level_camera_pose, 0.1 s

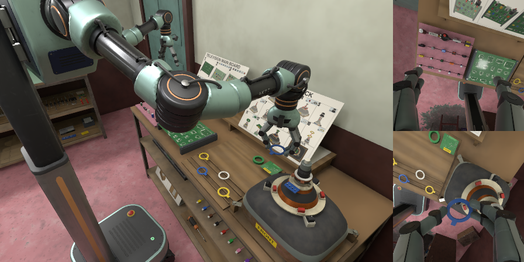R 236 455 566, 1 100 0, 88 -1 -48, 40, tips 0 -29 145, 12 28 146, -12 30 146. L -179 400 1333, 0 100 0, 69 0 -72, 126, tips 0 75 145, 12 -74 147, -12 -74 147. Base. Camera 760, -2 56 83, 100 4 0
R559614391501600500588499452040t500500500i500500500m500500500 L455600583500600500569500428126t500500500i500500500m500500500 B500500500

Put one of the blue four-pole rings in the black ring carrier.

R566606384501600500570499429026t500519494i500485496m500484496
